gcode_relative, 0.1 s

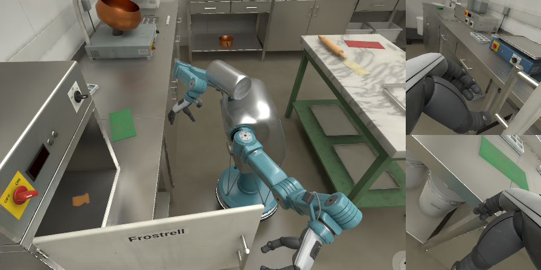R 441 23 923, -10 0 -99, 99 0 -10, 96, tips 15 -12 123, 21 106 124, 4 106 125. L 200 776 1101, 81 -15 -57, -18 -98 0, 31, tips 15 -24 124, 21 -70 126, 4 -70 125. Camera 366 986 1749, -2 -72 -70, -100 4 -1

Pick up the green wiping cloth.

T2 G91 G1 X-8.8 Y-6.1 Z0.3 A-0.2 B0.0 C3.6 S31.9
